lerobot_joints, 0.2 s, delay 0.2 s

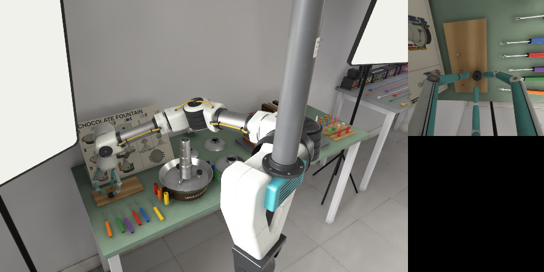R joints 85 4 -105 62 86 -69 -70, 709 54 49, 12 3 -99, -65 76 -6, 37, tips 0 -25 200, 22 13 200, -22 12 200. Torso joints 390. Base. Camera -227 483 907, 57 -63 -52, -74 -67 1
{"j1.pos": 85.3, "j2.pos": 3.8, "j3.pos": -104.8, "j4.pos": 62.2, "j5.pos": 86.3, "j6.pos": -69.1, "j7.pos": -70.0, "grip.pos": 21, "thumb_x.pos": 0.0, "thumb_y.pos": -25.2, "thumb_z.pos": 199.7, "index_x.pos": 21.6, "index_y.pos": 12.6, "index_z.pos": 199.7, "middle_x.pos": -21.6, "middle_y.pos": 12.5, "middle_z.pos": 199.6, "t1.pos": 389.7, "forward.pos": 0.0, "left.pos": 0.0, "turn_left.pos": 0.0}

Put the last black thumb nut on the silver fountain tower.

{"j1.pos": 83.4, "j2.pos": 2.7, "j3.pos": -105.5, "j4.pos": 60.4, "j5.pos": 84.8, "j6.pos": -68.0, "j7.pos": -69.6, "grip.pos": 19, "thumb_x.pos": 0.0, "thumb_y.pos": -22.2, "thumb_z.pos": 199.7, "index_x.pos": 18.6, "index_y.pos": 10.6, "index_z.pos": 199.7, "middle_x.pos": -18.6, "middle_y.pos": 10.5, "middle_z.pos": 199.6, "t1.pos": 389.7, "forward.pos": 0.0, "left.pos": 0.1, "turn_left.pos": 0.0}
